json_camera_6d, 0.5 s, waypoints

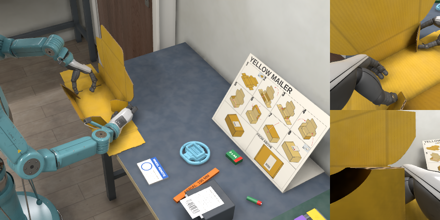R -165 12 1799, -6 -14 99, 81 -58 -4, 36, tips 31 25 122, 21 75 125, 4 76 126. L -332 -82 1863, 1 93 36, -86 19 -47, 50, tips 15 -15 125, 21 -80 126, 4 -80 125. Base. Camera 1214, 0 -75 -66
{"right": {"position": [-0.165, 0.012, 1.799], "rotation": [-0.581, -0.800, -0.150, 0.812, -0.582, -0.037], "gripper": 0.036, "thumb": [0.031, 0.025, 0.122], "index": [0.021, 0.075, 0.125], "middle": [0.004, 0.076, 0.126]}, "left": {"position": [-0.332, -0.082, 1.863], "rotation": [0.507, 0.303, -0.807, -0.862, 0.193, -0.469], "gripper": 0.050, "thumb": [0.015, -0.015, 0.125], "index": [0.021, -0.080, 0.126], "middle": [0.004, -0.080, 0.125]}, "base": [0.000, 0.000, 0.000]}

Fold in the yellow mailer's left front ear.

{"right": {"position": [-0.166, 0.018, 1.807], "rotation": [-0.592, -0.795, -0.131, 0.805, -0.592, -0.039], "gripper": 0.044, "thumb": [0.016, 0.016, 0.124], "index": [0.021, 0.074, 0.125], "middle": [0.004, 0.075, 0.126]}, "left": {"position": [-0.332, -0.081, 1.864], "rotation": [0.509, 0.306, -0.804, -0.861, 0.187, -0.474], "gripper": 0.052, "thumb": [0.017, -0.014, 0.125], "index": [0.021, -0.081, 0.126], "middle": [0.004, -0.080, 0.125]}, "base": [0.000, 0.000, 0.000]}
